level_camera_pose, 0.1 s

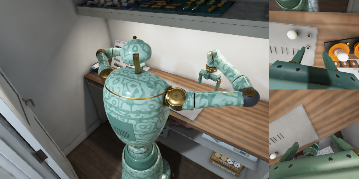R 404 685 824, -1 100 -2, 56 -1 -83, 110. L -41 773 1177, -1 100 0, -65 0 76, 59. Base. Camera 1772, -7 63 78, 99 10 0
R601671456499600498556499417110 L490693544499600500435500576059 B500500500

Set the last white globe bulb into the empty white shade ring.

L496695534499600500424500565059
